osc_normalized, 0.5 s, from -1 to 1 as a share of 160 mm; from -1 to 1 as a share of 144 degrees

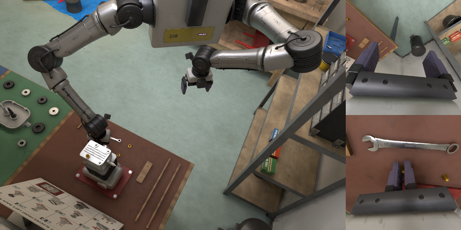R 294 -414 15, 0 1 -100, 29 96 0, 9. L 250 11 319, 0 0 -100, 0 100 0, 94. Base. Camera 877 -327 1164, -50 21 -84, 22 97 12

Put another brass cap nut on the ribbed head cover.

[0.013, 0.001, 0.583, -0.001, -0.001, 0.016, 1.00, 0.000, 0.000, 0.000, 0.000, 0.000, 0.000, -1.00, 0.000, 0.000, 0.000]
